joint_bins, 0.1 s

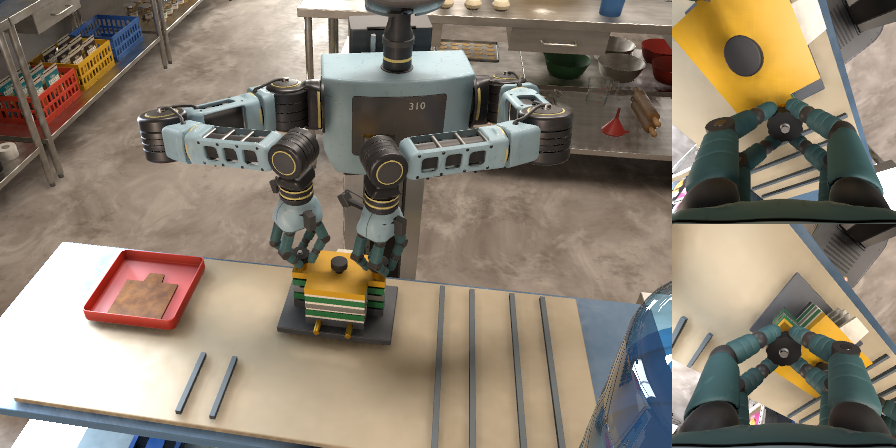R joints 98 61 -84 122 -80 99 121, 397 -213 153, 0 0 -100, -51 86 0, 7, tips 21 -10 128, 19 13 130, -19 13 129, -19 -13 129. L joints 104 4 -92 82 -76 90 -143, 430 -67 152, 0 0 -100, -75 67 0, 7, tips 23 9 128, 19 -15 130, -19 -8 128, -19 12 129. Torso joints 672. Base. Camera 1270 -171 897, -79 2 -61, 4 100 -1

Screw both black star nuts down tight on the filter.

128 128 128 128 128 128 137 0 128 128 128 128 129 129 128 128 129 128 128 129 128 128 129 128 127 129 118 0 128 129 129 128 127 130 128 127 129 128 129 129 128 128 128 128
